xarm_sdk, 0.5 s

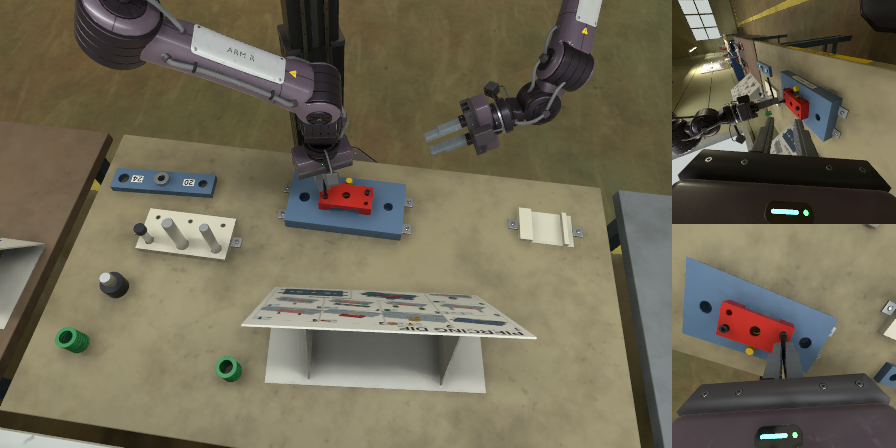R 383 -105 98, 0 0 -100, 2 -100 0, 5. L 392 130 161, -13 -90 -41, 34 35 -88, 28. Base. Camera 888 -227 902, -45 13 -89, 29 96 -1
right.set_servo_cartesian([382.5, -105.5, 97.6, 179.8, 0.1, 1.4])
right.set_gripper_position(41)
left.set_servo_cartesian([392.1, 129.8, 160.7, -115.1, 14.9, 164.8])
left.set_gripper_position(213)
base.move(0.0, 0.0, 0.0)

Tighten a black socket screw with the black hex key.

right.set_servo_cartesian([397.3, -51.9, 140.0, 188.5, -10.5, 4.6])
right.set_gripper_position(3)
left.set_servo_cartesian([391.7, 129.0, 161.1, -115.1, 14.9, 164.8])
